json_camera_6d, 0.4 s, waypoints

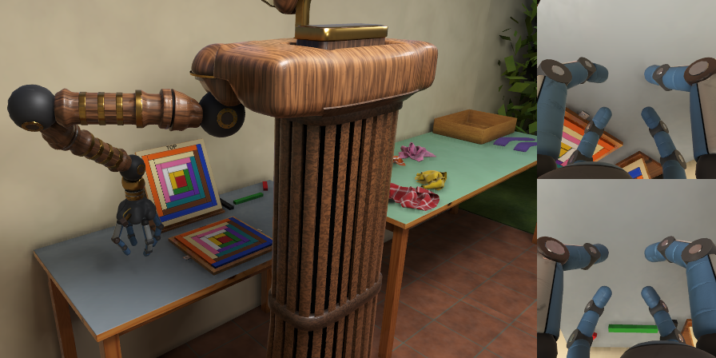R 123 61 2016, -1 93 36, -100 -4 6, 70, tips 0 -45 179, 45 0 179, 0 45 179, -44 0 179. L -435 227 1572, -1 93 36, -76 23 -61, 70, tips 0 45 179, 45 0 179, 0 -45 179, -44 0 179. Base. Camera 1715, 1 -93 -36
{"right": {"position": [0.123, 0.061, 2.016], "rotation": [-0.066, 0.361, -0.930, -0.998, -0.037, 0.057], "gripper": 0.070, "thumb": [0.000, -0.045, 0.179], "index": [0.045, 0.000, 0.179], "middle": [0.000, 0.045, 0.179], "ring": [-0.044, 0.000, 0.179]}, "left": {"position": [-0.435, 0.227, 1.572], "rotation": [0.648, 0.283, -0.707, -0.762, 0.226, -0.607], "gripper": 0.070, "thumb": [0.000, 0.045, 0.179], "index": [0.045, 0.000, 0.179], "middle": [0.000, -0.045, 0.179], "ring": [-0.044, 0.000, 0.179]}, "base": [0.000, 0.000, 0.000]}

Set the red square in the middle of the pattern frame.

{"right": {"position": [0.122, 0.061, 2.017], "rotation": [-0.066, 0.360, -0.931, -0.998, -0.036, 0.057], "gripper": 0.071, "thumb": [0.000, -0.045, 0.179], "index": [0.045, 0.000, 0.179], "middle": [0.000, 0.045, 0.179], "ring": [-0.045, 0.000, 0.178]}, "left": {"position": [-0.441, 0.227, 1.568], "rotation": [0.649, 0.291, -0.703, -0.760, 0.209, -0.615], "gripper": 0.069, "thumb": [0.000, 0.045, 0.179], "index": [0.045, 0.000, 0.179], "middle": [0.000, -0.045, 0.179], "ring": [-0.045, 0.000, 0.179]}, "base": [0.000, 0.000, 0.000]}
